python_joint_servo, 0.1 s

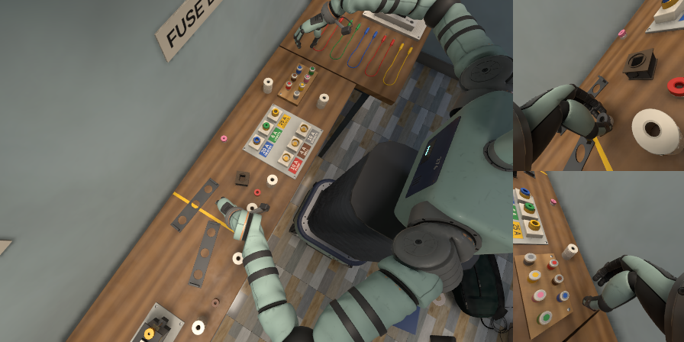R joints 51 70 -37 96 97 -70 24, 561 -300 151, 0 0 -100, 88 48 0, 31, tips 13 17 105, 18 61 105, 3 61 106. L joints 46 80 -61 109 61 -48 62, 499 330 33, 0 0 -100, -99 16 0, 16, tips 13 -23 104, 18 -51 106, 3 -53 105. Torso joints 251. Base. Camera 370 397 860, 14 -27 -95, -86 -51 2
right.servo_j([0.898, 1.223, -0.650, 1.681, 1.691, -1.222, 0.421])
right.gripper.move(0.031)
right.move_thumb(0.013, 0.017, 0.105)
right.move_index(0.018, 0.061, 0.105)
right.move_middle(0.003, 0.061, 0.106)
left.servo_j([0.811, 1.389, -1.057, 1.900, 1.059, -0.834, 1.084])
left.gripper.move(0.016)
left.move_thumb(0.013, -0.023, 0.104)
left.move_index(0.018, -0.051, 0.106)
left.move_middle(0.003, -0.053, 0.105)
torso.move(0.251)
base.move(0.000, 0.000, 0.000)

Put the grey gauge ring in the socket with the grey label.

left.servo_j([0.873, 1.428, -1.038, 1.981, 1.141, -0.938, 1.128])
left.gripper.move(0.001)
left.move_thumb(0.014, -0.035, 0.101)
left.move_index(0.017, -0.042, 0.103)
left.move_middle(0.004, -0.050, 0.103)
